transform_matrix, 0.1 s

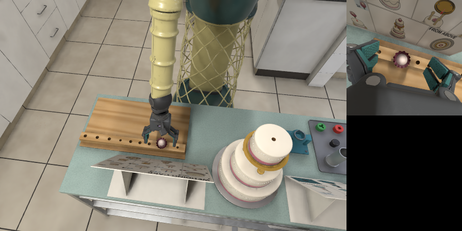R 774 -184 110, 30 1 -95, 5 -100 0, 112. Camera 1182 -50 991, -53 -10 -84, -18 98 -1
matrix: 0.953 0.049 0.300 0.774 0.048 -0.999 0.012 -0.184 0.300 0.003 -0.954 0.110; gripper: 0.112

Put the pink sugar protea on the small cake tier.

matrix: 0.953 0.049 0.300 0.773 0.048 -0.999 0.012 -0.183 0.300 0.003 -0.954 0.091; gripper: 0.072
